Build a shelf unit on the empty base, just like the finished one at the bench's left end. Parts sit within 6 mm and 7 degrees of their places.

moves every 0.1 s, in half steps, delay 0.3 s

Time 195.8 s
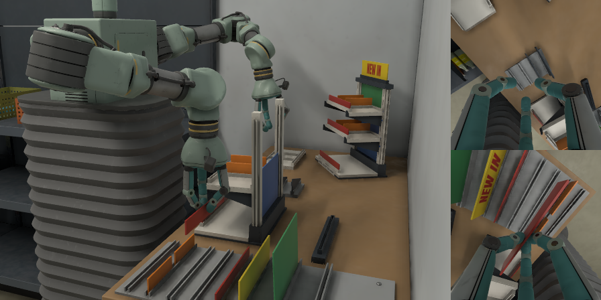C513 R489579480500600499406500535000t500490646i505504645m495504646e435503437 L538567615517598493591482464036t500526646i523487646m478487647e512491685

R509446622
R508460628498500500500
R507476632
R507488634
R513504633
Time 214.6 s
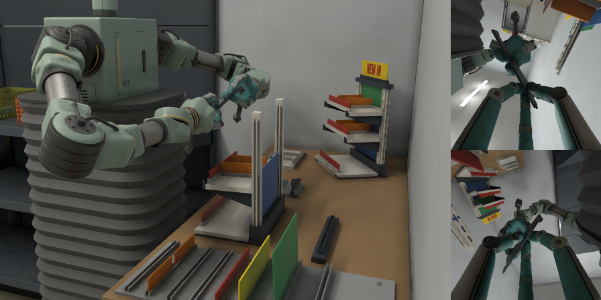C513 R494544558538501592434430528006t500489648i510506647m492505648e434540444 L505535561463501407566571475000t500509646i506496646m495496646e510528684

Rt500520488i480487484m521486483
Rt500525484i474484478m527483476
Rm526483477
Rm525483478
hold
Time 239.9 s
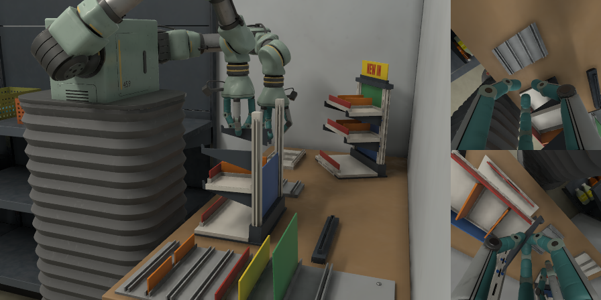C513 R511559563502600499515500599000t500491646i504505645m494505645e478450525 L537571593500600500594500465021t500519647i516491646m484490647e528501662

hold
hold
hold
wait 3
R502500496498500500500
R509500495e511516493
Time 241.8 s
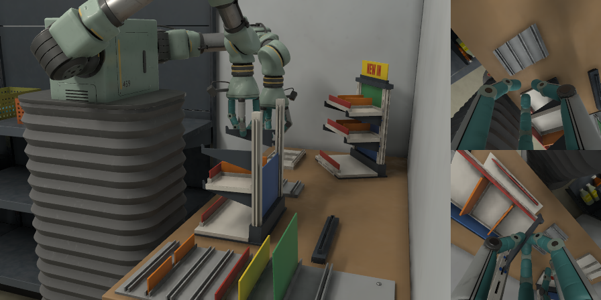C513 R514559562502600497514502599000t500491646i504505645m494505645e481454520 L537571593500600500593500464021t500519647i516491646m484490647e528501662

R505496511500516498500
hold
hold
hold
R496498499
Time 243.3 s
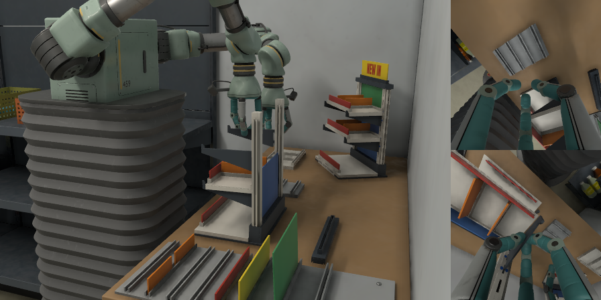C513 R515560563503600497523502597000t500491646i504505645m494505645e481454522 L537571593500600500593500464021t500519647i516491646m484490647e528501662

R515496510500520502500
R511498505500514502500
R506498501
R502502498
R500506498
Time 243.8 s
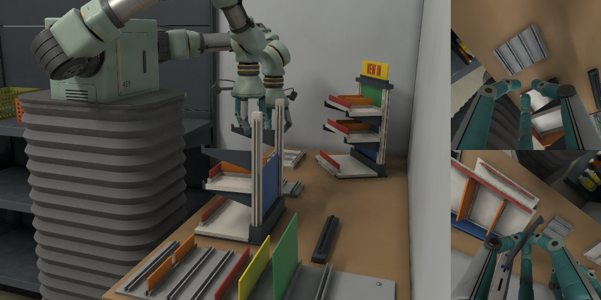C513 R518559565500600497535502594000t500491646i504505645m494505645e482456524 L537571593500600500593500464021t500519647i516491646m484490647e528501662

R498508500
R496508499
R494506499500500498500
R492506499
hold
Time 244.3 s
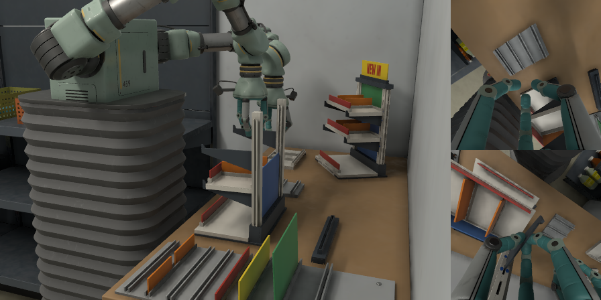C513 R518561565500600497536502593000t500491646i504505645m494505645e483458524 L537571593500600500593500464021t500519647i516491646m484490647e528501662

R496500499498500498500
hold
hold
hold
hold
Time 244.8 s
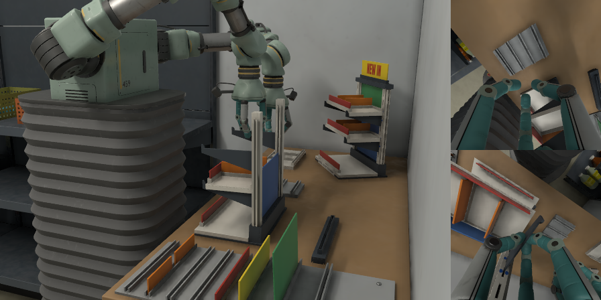C513 R518562565501600497536502593000t500491646i504505645m494505645e483457524 L537571593500600500593500464021t500519647i516491646m484490647e528501662

hold
Rt500511494i487491491m513492491 Lt500508500i508495500m493496499
Rt500500499i499500500m501500500 Lt500512500i511494500m489494499
Rt500499500i501501500m499501500 Li510494500m490495500
Rt500498500i502501500m498501500
Rt500497499i503501499m497501499
Rt500493500i507503500m494503500
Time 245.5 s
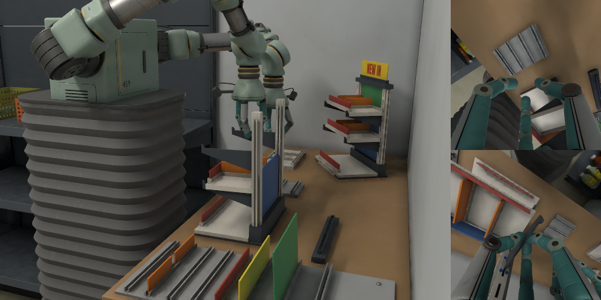C513 R518561566501600497536503593003t500489646i506506646m493506645e483457525 L537571593500600500593500464041t500529647i524486646m476486646e528501662

Rt500492500i509504500m493503501
Rt500495501i508503501
Rm496501501
hold
R496494499 L498498502500498500500
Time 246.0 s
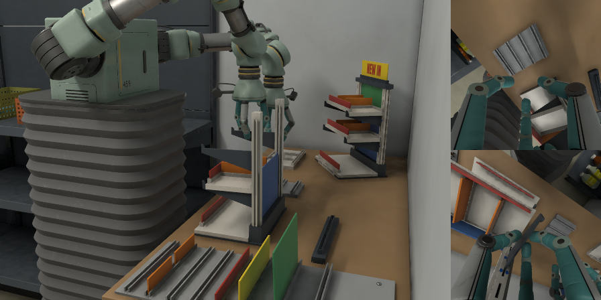C513 R518562565501600497536503593017t500482646i513509646m487509645e483457525 L537571593500600500593500464046t500531647i527485646m473485647e528501662

R496486499 L501500504500494500500
R496470498 L504502515500484500500
R493452493 L509506523500474500500
R487444476 L514508534502464502500
R478448455 L517510540502456502500
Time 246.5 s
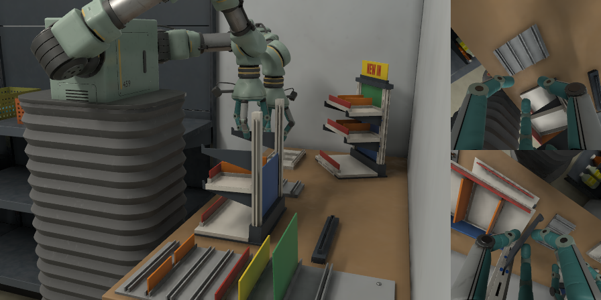C513 R518560566501600497536503593021t500481647i516510646m484509646e482456525 L537571594500600500595500467046t500531647i527485646m473485647e528501662

R467462423 L518510545502452502500
R459476394 L518512547502452500500
R451488375 L518512547502452500500
R446492366 L518512547502452500500
R445494364 L518512545502452502500
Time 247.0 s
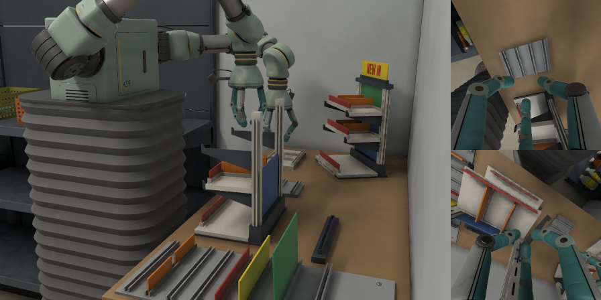C513 R515552558502600497536502593021t500481647i516510646m484509646e478450519 L540573601498600501600502493046t500531647i527485646m473485647e525503667

R447494364500500500500 L518512547502450502500
R447496364 L520512547502450502500
R447496364e437510375 L520512547504450501500
R445496364e430530356 L520514547504452501500
R445496364e421552341 L518512547504452501500
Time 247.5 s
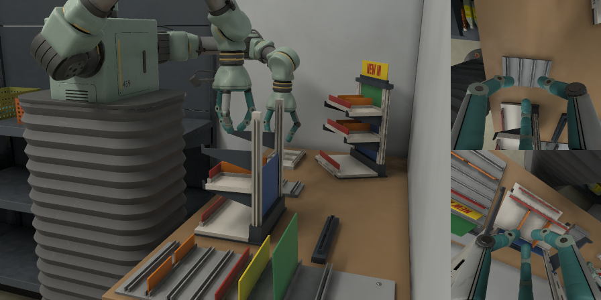C513 R504550530502600497536502593021t500481647i516510646m484509646e467444498 L545576611497600501596503528046t500531647i527485646m473485647e521506674

R447496364e411564345 L518512545504452501500
R447494364e401572356 L518512545504452501500
R447494364e392580369 L520512547504452501500
R446496366e386584383 L520512547502452500500
R448496368e386588399 L520512549502452500500
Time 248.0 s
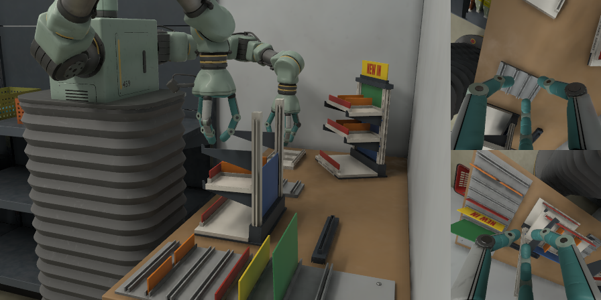C513 R494550502502600498535501593021t500481647i516510646m484509646e451449468 L549579621495600502581503559046t500531647i527485646m473485647e518508680

R451496375e390590415 L518512547504452501500
R457496394e409580438 L518512547504452501500
R468498421e437564460 L520512547506450501500
R480498451e463542477 L520512547504450501500
L520512549504452501500
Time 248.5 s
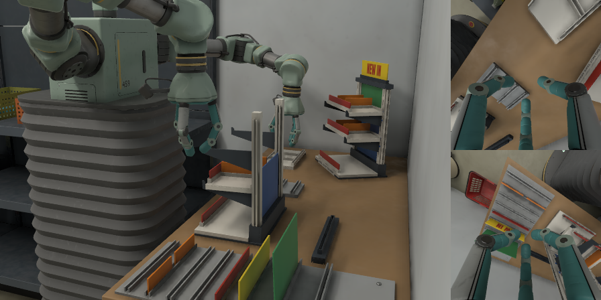C513 R483549473502600498535501593021t500481647i516510646m484509646e423470441 L554583632494600503553501585046t500531647i527485646m473485647e514510684

R495496493 L520514549504452501500
R498496500 L520514549506452501500
L520514549506452501500
L520512547506452501500
L518510547504452499500
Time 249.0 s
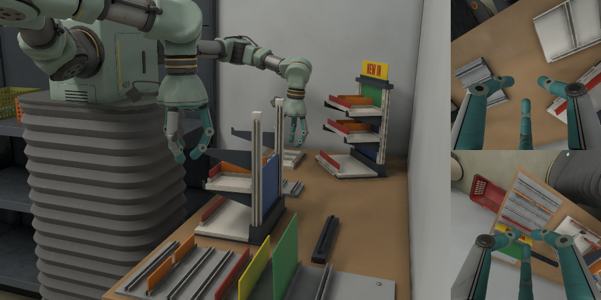C513 R481549467502600497536502593021t500481647i516510646m484509646e417475438 L558586640492600503523499597046t500531647i527485646m473485647e512511686

L518512547506450499500
L518512547506450499500
L520512547506452501500
L520512547506452501500
L520512547506452499500
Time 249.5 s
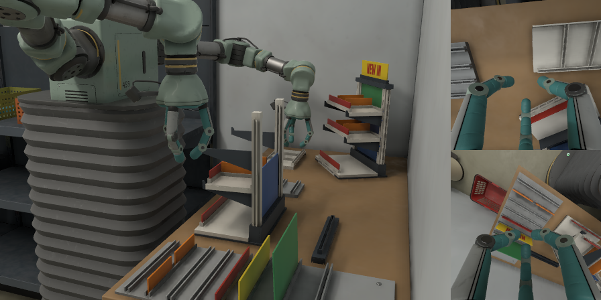C513 R481549467502600497536502593021t500481647i516510646m484509646e417475438 L563589650490599504488495599046t500531647i527485646m473485647e511513687

L520512547506452499500
L518512547506452499500
L518512547506452499500
L518512547508452499500
L520512547508452499500
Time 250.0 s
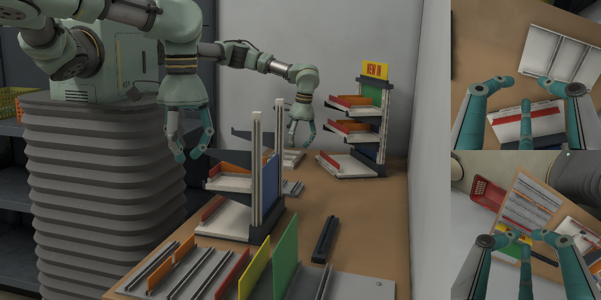C513 R481549467502600497536502593021t500481647i516510646m484509646e417475438 L567592660489599504455491589046t500531647i527485646m473485647e511515686

L520512547508452499500
L520512545506452499500
L518512545506452499500
L518512545508454499500
L517510544508456499500
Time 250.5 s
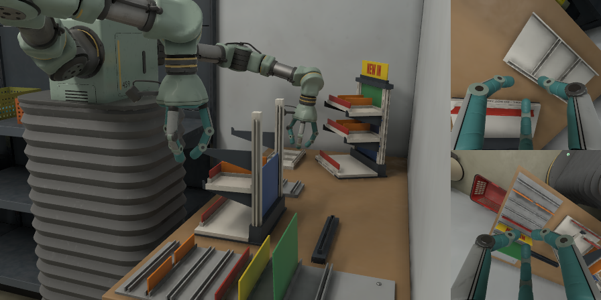C513 R481549467502600497536502593021t500481647i516510646m484509646e417475438 L572595671487599505425487565046t500531647i527485646m473485647e513518684

L514506536506464499500
L509504527504472499500
L504502515504482501500
L501500508
hold
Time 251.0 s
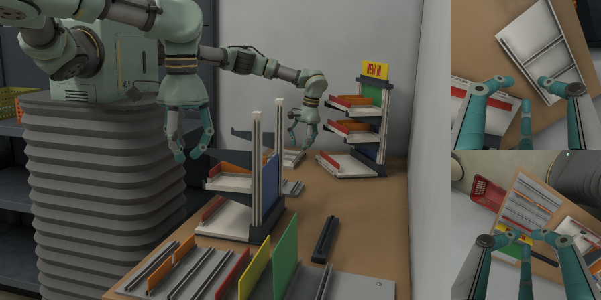C513 R481549467502600497536502593021t500481647i516510646m484509646e417475438 L576598679486599505410485541046t500531647i527485646m473485647e516520680

L498496500
hold
hold
hold
hold
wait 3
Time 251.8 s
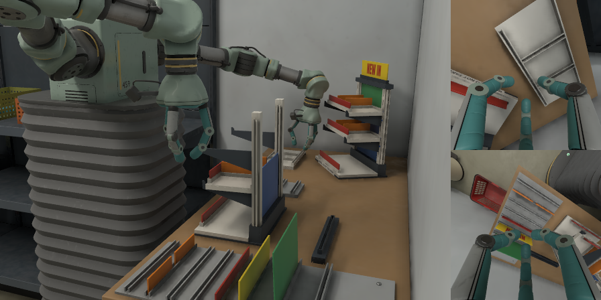C513 R481549467502600497536502593021t500481647i516510646m484509646e417475438 L576598680485599506408484536046t500531647i527485646m473485647e517521678

hold
L496506499
L494516501498500498500
L490532501
L488544502
L488548502
L490546503
L492534501
L494522499
